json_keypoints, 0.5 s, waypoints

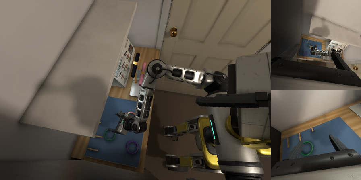R 562 -71 115, 74 -24 -63, -32 -95 -1, 88. L 317 91 680, 69 -27 -67, -21 -96 16, 110. Base. Camera 413 122 887, 3 -47 -88, -100 -5 -1
{"right": {"points": [473.6, -42.0, 190.3, 579.7, -19.8, 115.6, 544.9, -122.3, 114.2]}, "left": {"points": [233.9, 123.1, 760.7, 303.1, 28.5, 690.7, 330.9, 153.8, 669.6]}, "base": [0.0, 0.0, 0.000]}

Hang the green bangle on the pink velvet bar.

{"right": {"points": [500.1, -9.4, 136.2, 595.0, 44.0, 62.3, 594.0, -64.2, 62.0]}, "left": {"points": [234.0, 123.0, 760.9, 303.2, 28.4, 691.0, 330.9, 153.6, 669.9]}, "base": [-0.1, 0.0, 0.000]}
